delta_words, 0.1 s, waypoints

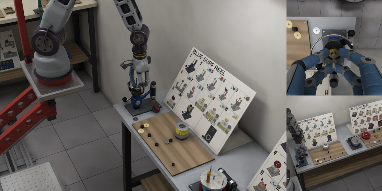R -7 983 1479, 0 100 0, -50 0 87, 15, tips 18 -16 146, 18 15 146, -18 5 145, -18 -5 145. Base. Camera 1105, 1 58 82, 100 -1 0

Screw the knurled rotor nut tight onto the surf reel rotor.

R right 3 near 8 cw 29 close 14t500526487i500464479m500467477r500532478 B500500500
